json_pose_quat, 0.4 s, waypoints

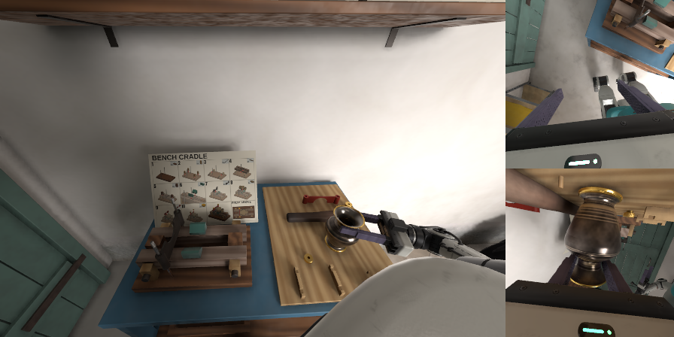R 279 -492 134, 76 65 0, -65 76 0, 58. L 300 230 348, 0 0 -100, 0 -100 0, 128. Base. Head -33 35. Camera 144 -48 598, 68 -44 -58, -54 -84 0
{"right": {"position": [0.279, -0.492, 0.134], "rotation": [0.662, -0.244, 0.665, 0.243], "gripper": 0.058}, "left": {"position": [0.300, 0.230, 0.348], "rotation": [0.000, 1.000, 0.001, 0.000], "gripper": 0.128}, "base": [0.000, 0.000, 0.000], "head": [-0.576, 0.615]}

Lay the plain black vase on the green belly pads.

{"right": {"position": [0.279, -0.491, 0.148], "rotation": [0.663, -0.244, 0.665, 0.243], "gripper": 0.048}}
